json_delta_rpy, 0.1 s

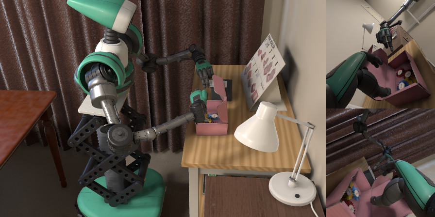R 461 -71 947, 31 66 -68, -37 75 55, 68, tips 15 5 124, 23 88 125, 6 88 125, -10 40 66, -22 39 59. L 470 100 953, 29 -46 -84, -12 85 -51, 68, tips 15 -5 125, 23 -88 126, 7 -88 125, -10 -40 66, -21 -39 60. Base. Camera 517 -1490 1798, -14 84 -52, 99 13 -5

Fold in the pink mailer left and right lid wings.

{"right": {"position": {"x": 0.6, "y": -8.9, "z": 8.7}, "rotation": {"roll": 2.0, "pitch": 0.8, "yaw": -3.1}}, "left": {"position": {"x": -0.5, "y": 5.0, "z": 15.0}, "rotation": {"roll": -2.0, "pitch": -3.0, "yaw": -0.4}, "grip": 0.71}}
